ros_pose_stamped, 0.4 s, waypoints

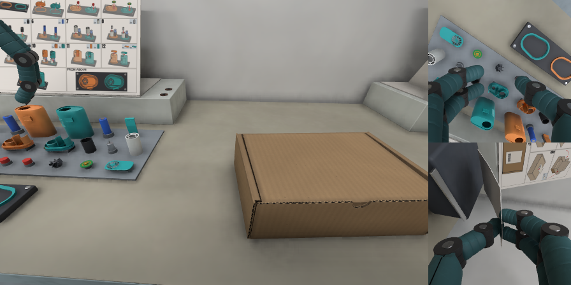R 383 -844 145, 88 -43 -21, 25 3 97, 0, tips 0 -4 145, 12 8 146, -12 7 146. L 447 300 170, 1 0 -100, -47 88 -1, 34, tips 0 26 146, 12 -26 147, -12 -25 147. Base. Head 0 33. Camera 197 0 252, 84 0 -55, 0 -100 0
right_pose: {position: {x: 0.3827, y: -0.8443, z: 0.1448}, orientation: {x: 0.631, y: 0.456, z: 0.294, w: 0.555}}
right_gripper: {position: 0.0000}
right_thumb: {thumb_x: 0.0000, thumb_y: -0.0038, thumb_z: 0.1445}
right_index: {index_x: 0.0115, index_y: 0.0077, index_z: 0.1461}
right_middle: {middle_x: -0.0115, middle_y: 0.0070, middle_z: 0.1459}
left_pose: {position: {x: 0.4471, y: 0.3000, z: 0.1704}, orientation: {x: -0.244, y: 0.970, z: -0.002, w: 0.004}}
left_gripper: {position: 0.0345}
left_thumb: {thumb_x: 0.0000, thumb_y: 0.0262, thumb_z: 0.1457}
left_index: {index_x: 0.0115, index_y: -0.0255, index_z: 0.1469}
left_middle: {middle_x: -0.0115, middle_y: -0.0252, middle_z: 0.1468}
base: {forward: 0.0000, left: 0.0000, turn_left: 0.000}
head: {pan: 0.000, tilt: 0.579}

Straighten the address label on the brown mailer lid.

right_pose: {position: {x: 0.3823, y: -0.8443, z: 0.1496}, orientation: {x: 0.631, y: 0.456, z: 0.294, w: 0.555}}
right_thumb: {thumb_x: 0.0000, thumb_y: 0.0227, thumb_z: 0.1270}
right_index: {index_x: 0.0115, index_y: -0.0151, index_z: 0.1339}
right_middle: {middle_x: -0.0115, middle_y: -0.0151, middle_z: 0.1340}
left_pose: {position: {x: 0.4472, y: 0.3000, z: 0.1699}, orientation: {x: -0.244, y: 0.970, z: -0.002, w: 0.004}}
left_gripper: {position: 0.0349}
left_thumb: {thumb_x: 0.0000, thumb_y: 0.0264, thumb_z: 0.1458}
left_index: {index_x: 0.0115, index_y: -0.0254, index_z: 0.1469}
left_middle: {middle_x: -0.0115, middle_y: -0.0256, middle_z: 0.1473}
